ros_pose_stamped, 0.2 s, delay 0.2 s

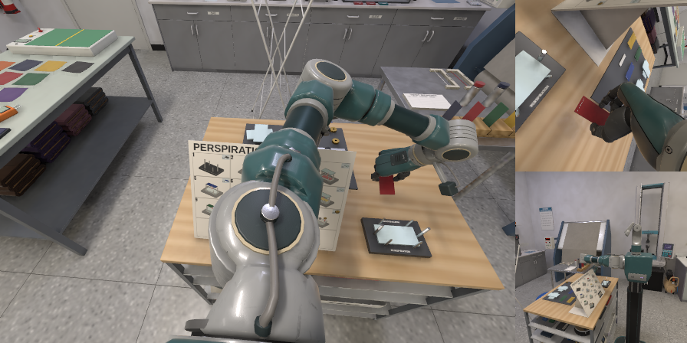R -315 -524 107, -33 -30 -89, 94 -14 -30, 22, tips 16 21 124, 16 72 126, 6 45 62, -10 43 56, -22 42 51. Base. Head -86 50. Camera 53 -83 640, 5 -64 -77, -100 -7 0
pose: {position: {x: -0.3146, y: -0.5240, z: 0.1074}, orientation: {x: -0.720, y: -0.655, z: 0.230, w: 0.002}}
gripper: {position: 0.0222}
thumb: {thumb_x: 0.0165, thumb_y: 0.0215, thumb_z: 0.1239}
index: {index_x: 0.0158, index_y: 0.0720, index_z: 0.1255}
middle: {middle_x: 0.0064, middle_y: 0.0453, middle_z: 0.0624}
ring: {ring_x: -0.0097, ring_y: 0.0428, ring_z: 0.0561}
little: {little_x: -0.0218, little_y: 0.0419, little_z: 0.0506}
base: {forward: 0.0000, left: 0.0000, turn_left: 0.000}
head: {pan: -1.498, tilt: 0.874}

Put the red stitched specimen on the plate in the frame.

pose: {position: {x: -0.3256, y: -0.4855, z: 0.1133}, orientation: {x: -0.815, y: -0.541, z: 0.209, w: -0.019}}
gripper: {position: 0.0071}
thumb: {thumb_x: 0.0155, thumb_y: 0.0295, thumb_z: 0.1229}
index: {index_x: 0.0165, index_y: 0.0640, index_z: 0.1242}
middle: {middle_x: 0.0065, middle_y: 0.0445, middle_z: 0.0629}
ring: {ring_x: -0.0099, ring_y: 0.0422, ring_z: 0.0560}
little: {little_x: -0.0215, little_y: 0.0419, little_z: 0.0504}
base: {forward: -0.0001, left: 0.0000, turn_left: 0.000}
head: {pan: -1.496, tilt: 0.874}
